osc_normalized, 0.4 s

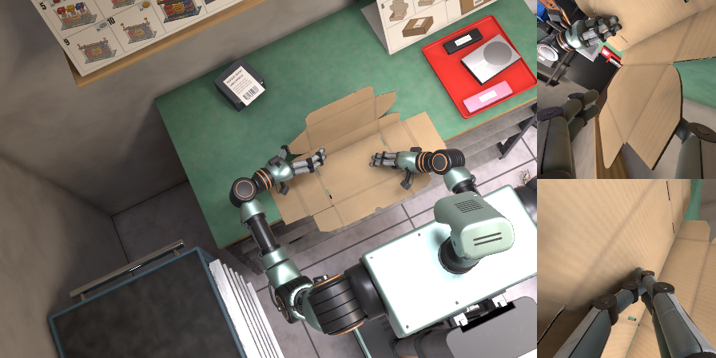R 427 -73 826, 49 55 -67, 45 50 74, 0, tips 0 21 139, 12 19 156, -12 18 156. L 514 113 981, 22 -94 -27, 80 33 -51, 76, tips 0 47 146, 12 -46 146, -12 -46 147. Base. Camera -19 260 2571, 30 0 -95, -41 -90 -13

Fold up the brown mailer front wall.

[-0.003, 0.000, 0.002, 0.000, 0.000, 0.000, 1.00, 0.000, -0.003, -0.008, 0.000, -0.025, -0.006, 0.000, -0.023, 0.002, -0.518, -0.002, -0.130, 0.255, -0.351, -0.075, -0.16, 0.000, 0.000, 0.000, 0.000, 0.000, 0.000, 0.000, 0.000, 0.000, 0.000, 0.000, 0.000]
